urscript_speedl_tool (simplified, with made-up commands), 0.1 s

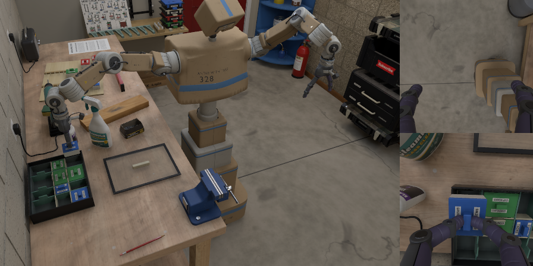R -543 947 1078, -1 100 0, 40 1 -91, 6, tips 0 -10 145, 0 12 145. L 578 818 1332, 0 100 0, -91 0 -41, 126, tips 0 75 146, 0 -74 147. Base. Camera 1965, 1 63 78, 100 -2 0

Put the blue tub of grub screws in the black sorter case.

right: speedl(in_tool([0.000, -0.009, 0.067, 0.00, 0.00, 0.00]), a=5)
right: rq_move(255)
right: set_thumb([0.000, 0.000, 0.000])
right: set_index([0.000, 0.000, 0.000])
left: speedl(in_tool([0.000, 0.000, 0.000, 0.00, 0.00, 0.00]), a=5)
left: rq_move(0)
left: set_thumb([0.000, 0.000, 0.000])
left: set_index([0.000, 0.000, 0.000])
set_base([0.000, 0.000, 0.00])
